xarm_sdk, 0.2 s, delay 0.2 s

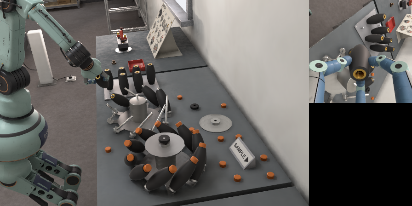R 357 -27 241, 17 66 -73, 81 32 48, 36, tips 0 -27 146, 21 12 145, -22 13 146. Base. Camera 542 -1419 895, 3 86 -51, 99 -8 -7
arm.set_servo_cartesian([356.6, -27.1, 240.7, 146.6, -28.9, 129.4])
arm.set_gripper_position(213)
arm.move_thumb(0.0, -27.0, 145.6)
arm.move_index(21.1, 12.5, 145.4)
arm.move_middle(-22.5, 13.1, 145.5)
base.move(0.0, 0.0, 0.0)

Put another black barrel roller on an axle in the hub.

arm.set_servo_cartesian([356.3, -116.6, 209.2, 145.1, -30.2, 130.5])
arm.set_gripper_position(126)
arm.move_thumb(0.0, -8.6, 137.7)
arm.move_index(1.2, 0.3, 134.4)
arm.move_middle(-1.3, -0.7, 134.5)
